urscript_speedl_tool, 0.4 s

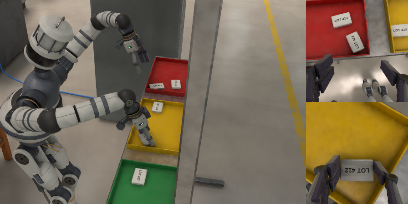R 13 945 1069, 35 92 18, 40 2 -92, 69. L -20 852 1464, 39 91 -10, -24 0 -97, 95. Camera 1972, 2 59 81, 100 -4 0

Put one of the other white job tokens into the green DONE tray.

speedl(in_tool([0.026, 0.008, -0.077, 0.00, 0.00, 0.00]), a=5) # right
rq_move(132) # right
speedl(in_tool([0.000, 0.000, 0.000, 0.00, 0.00, 0.00]), a=5) # left
rq_move(52) # left
